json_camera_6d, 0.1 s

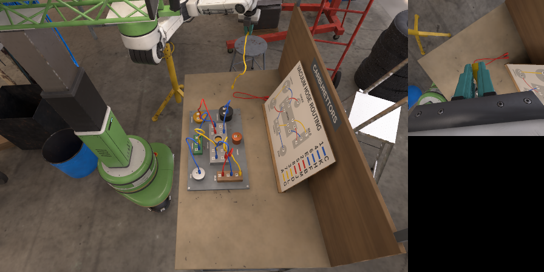R 226 -533 1190, 15 33 93, 94 25 -24, 12. Base. Camera 1125, -7 -55 -84
{"arm": {"position": [0.226, -0.533, 1.190], "rotation": [0.312, -0.910, 0.273, 0.939, 0.251, -0.238], "gripper": 0.012}, "base": [0.000, 0.000, 0.000]}

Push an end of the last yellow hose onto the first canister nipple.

{"arm": {"position": [0.226, -0.533, 1.190], "rotation": [0.312, -0.910, 0.274, 0.938, 0.251, -0.238], "gripper": 0.000}, "base": [0.000, 0.000, 0.000]}
